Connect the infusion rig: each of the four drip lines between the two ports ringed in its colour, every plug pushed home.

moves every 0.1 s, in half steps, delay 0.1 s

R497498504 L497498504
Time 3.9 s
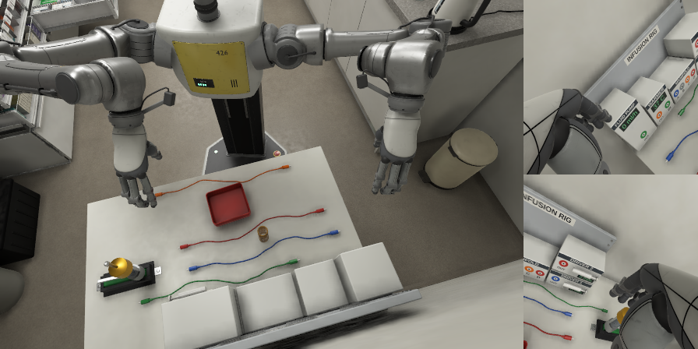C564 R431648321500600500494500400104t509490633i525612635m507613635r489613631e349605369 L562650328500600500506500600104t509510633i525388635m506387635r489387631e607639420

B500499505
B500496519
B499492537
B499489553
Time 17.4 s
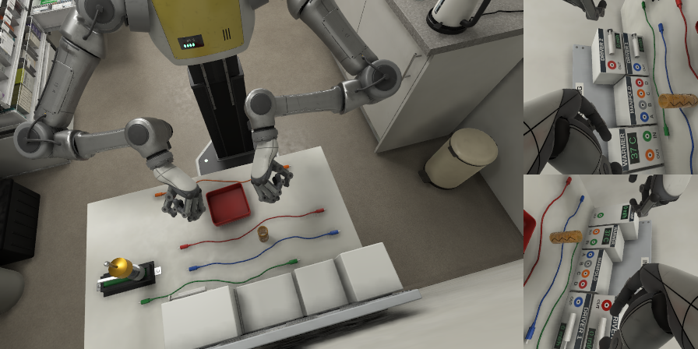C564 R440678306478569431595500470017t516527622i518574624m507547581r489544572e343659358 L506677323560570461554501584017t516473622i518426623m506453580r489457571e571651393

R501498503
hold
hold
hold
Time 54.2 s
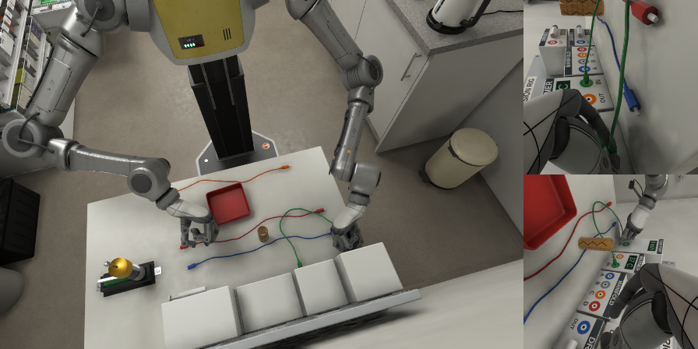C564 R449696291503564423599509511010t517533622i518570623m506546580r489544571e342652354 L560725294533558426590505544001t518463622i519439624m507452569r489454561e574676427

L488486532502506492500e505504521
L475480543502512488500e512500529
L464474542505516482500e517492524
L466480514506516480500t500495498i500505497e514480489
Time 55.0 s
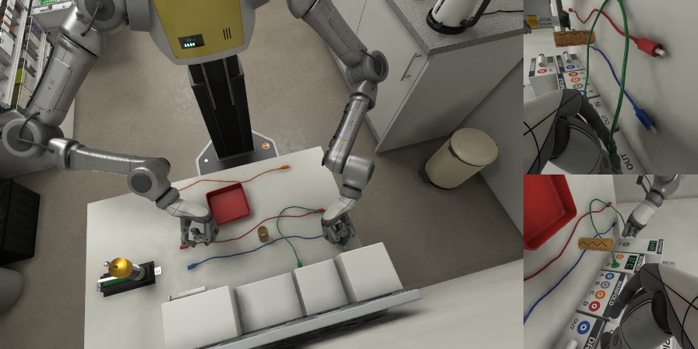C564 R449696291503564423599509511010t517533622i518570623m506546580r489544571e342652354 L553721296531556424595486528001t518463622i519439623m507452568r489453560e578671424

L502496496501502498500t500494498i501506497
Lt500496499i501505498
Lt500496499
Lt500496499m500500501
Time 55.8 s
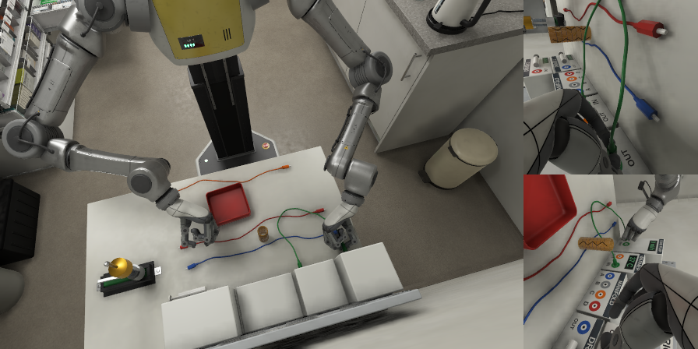C564 R449696291503564423599509511010t517533622i518570623m506546580r489544571e342652354 L553721294531556424595484527001t518463622i519439624m507452569r489453561e578670423

hold
L500496496t500494498i501506497r500501500
L501496489t501489496i502511494m500500501r500501501
L502496488t501484494i503515491
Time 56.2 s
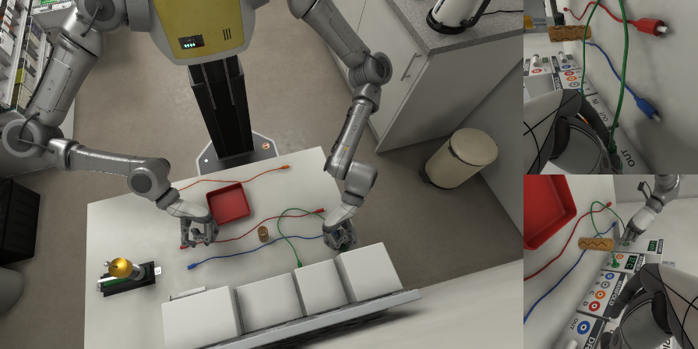C564 R449696292503564423599509511010t517533622i518570623m506546580r489544571e342652354 L553721293531556423595484527001t518462622i519439623m507452569r489454561e578669421

L502498492t501484494m500500499r500500499
L503498495t501485494i503515492r500499499
L501498498t501485494
Lt501485494
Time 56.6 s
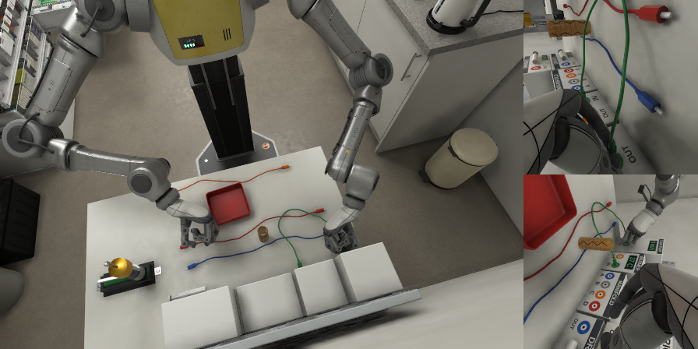C564 R449696291503564423599509511010t517533622i518570623m506546580r489544571e342652354 L554721291531556423595484527000t518462622i519439623m507452568r489454561e577669420

L499498502502500501500t501485494r500500499
L498498499t501484494
L499498497500500500500t501484494
L499498497t501483493i503516491
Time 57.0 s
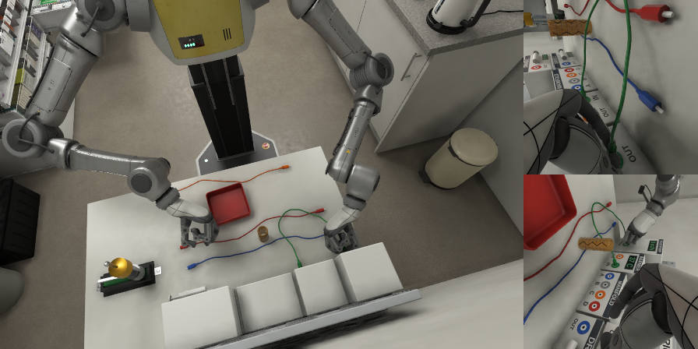C564 R449696292503564423599509511010t517533622i518570623m506546580r489544571e342652354 L554721291531557424595484527000t518462622i519439623m507452568r489453560e578668419

L500498496t502479491i504520488
Lt502476490i505522486
Lt503473487i506525483
Lt503470485i506528480
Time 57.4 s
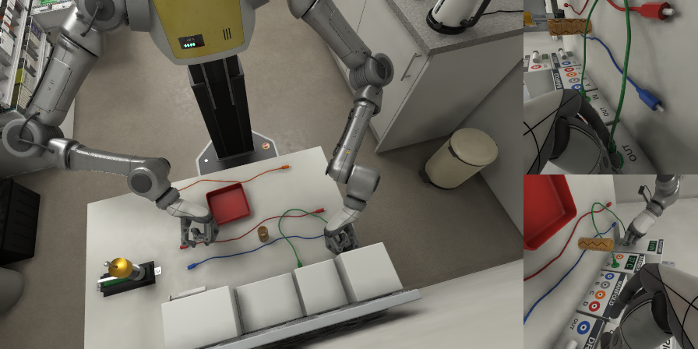C564 R449696292503564423599509511010t517533622i518570623m506546580r489544571e342652354 L554721291531557424595484527000t518462622i519440623m507452568r489453560e577668419

Lt504467482i507530477
Lt504467482
L499500497496500498500t504467482
L500502496495498497500t504467482m500499500
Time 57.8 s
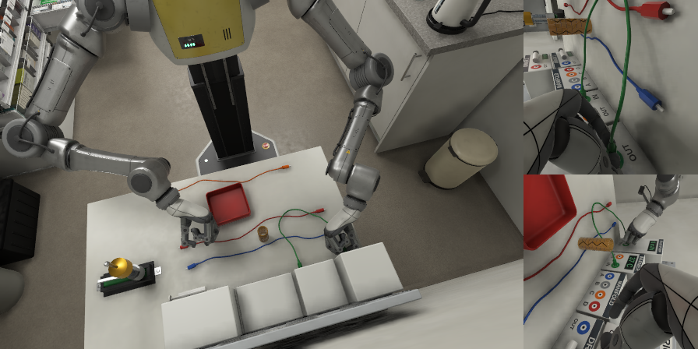C564 R449696292503564423599509511010t517533622i518570623m506546580r489544571e342652354 L554721291531556423595484527000t518462621i520440623m507452568r489453560e577668419

L502502492t504467482
L502500488t504467482
L504500484t504467483
L504502484t504467483
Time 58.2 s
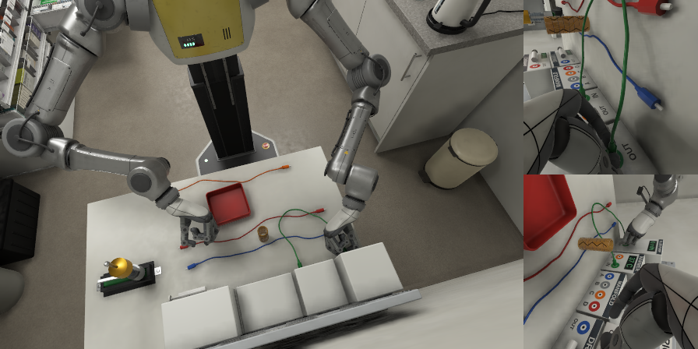C564 R449695292503564423599509511010t517533622i518570623m506546580r489544571e342652354 L554721290532555423595484528000t518462621i520440623m507451568r489453560e576670419

L504502484t504467483
L504500488t504467483
Lt504467483
Lt504467482
Lt504467482
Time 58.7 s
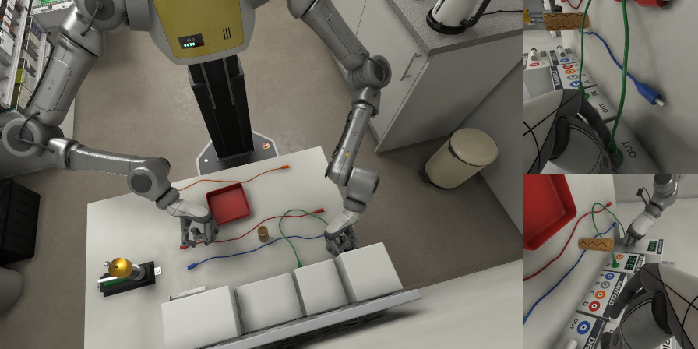C564 R449696292503564423599509511010t517533622i518570623m506546580r489544571e342652354 L555721289532555423595484528000t518462621i520440623m507451568r489453560e576669417

L502500492t504467483
L503500490t504467483
L504502488t504467483
L505502487t504467483
Lt504467483
L505502487t504467483
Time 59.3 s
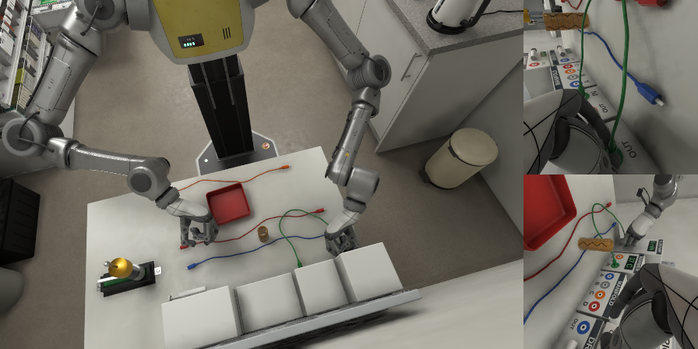C564 R449695292503564423599509511010t517533622i518570623m506546580r489544571e342652354 L555721289532555423595484528000t518462621i520440622m507451568r489453560e576669417

Lt504467483
Lt504467483
Lt504469485i506528480
L500500496t503473488i505524484m500500499
L498498504t502478492i504520489
L497498505t502483494i503516492
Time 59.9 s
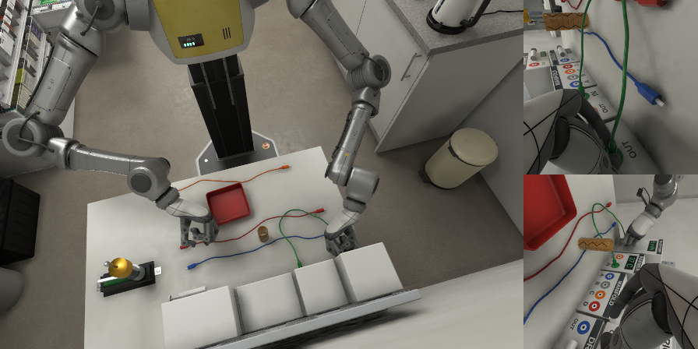C564 R449696292503564423599509511010t517533622i518570623m506546580r489544571e342652354 L554721289532555423595484528001t518462621i520440623m507451567r489453560e576669417

Lt502485495i503514493
Lt501486495i502512494
Lt501487495i501511494
Lt501490497i500510495
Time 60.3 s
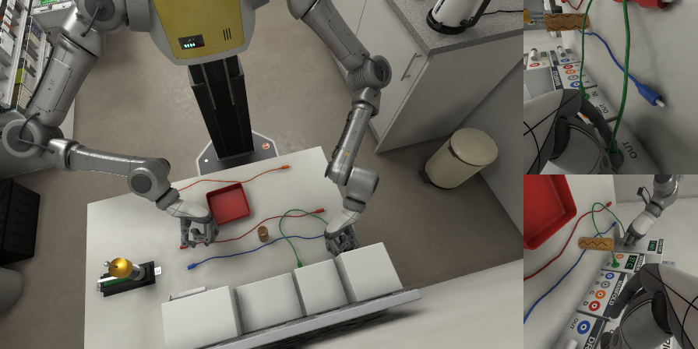C564 R449696291503564423599509511010t517533622i518570623m506546580r489544571e342652354 L554721289532555423595484528001t518462622i520440623m507451567r489453560e576669418

Lt500495499i501504498
L500498500t500499500i502500500
Lt500501500i502500500
L501498498i502500500
L496494512t500501500i501499500
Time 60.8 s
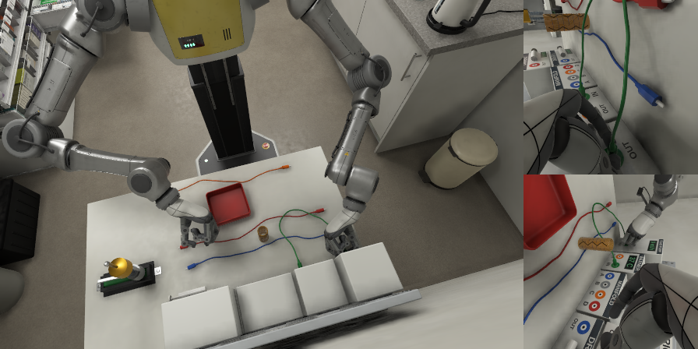C564 R449696292503564423599509511010t517533622i518570623m506546580r489544571e342652354 L554721289532555423595484528003t517464622i521439624m507451567r489453560e576669418

L489488530499500502500t500502500i500498500
L486490545498500508500t499506499i499493499m500501502r500501502
L485500546498502517500t499505500i498493500m500502507r500502505
L487516543496504525500t500503500i498495500m500502508r500503507
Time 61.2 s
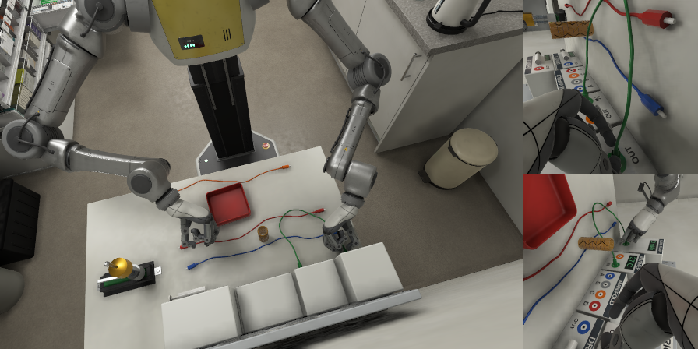C564 R449696291503564423599509511010t517533622i518570623m506546580r489544571e342652354 L553720294531555423595486528007t517467622i522436623m507451567r489454560e577671423

L489530535496506529500t500499500i497498500m500501508r500502507
L492538525497504523500t500499500i498499500m500500506r500501506
L494538515
L491534513500500504500m500500503
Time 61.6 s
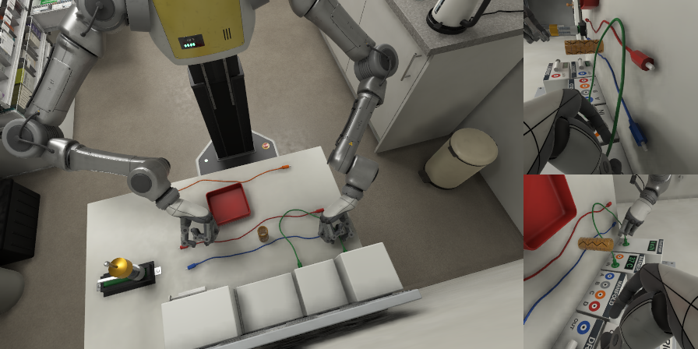C564 R449696292503564423599509511010t517533622i518570623m506546580r489544571e342652354 L550725301519558421597504526011t517469622i518430623m507453577r489457569e582666427

L489522512r500500501
L485512524
L481504540
L479500552
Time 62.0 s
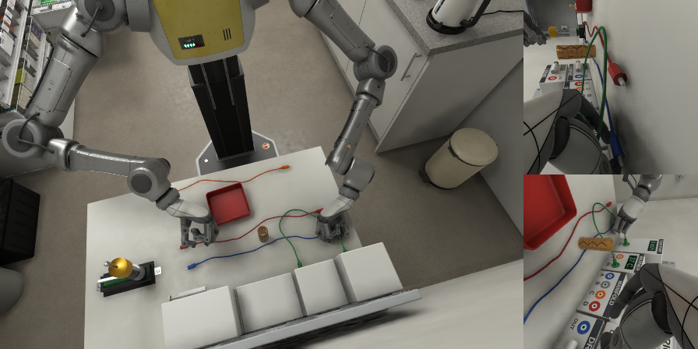C564 R449696291503564423599509511010t517533622i518570623m506546580r489544571e342652354 L549731303518558421596506526011t517469622i518430623m507454580r489457571e582668429

L479498554
L481498549
L484496539500500500500
L490482524
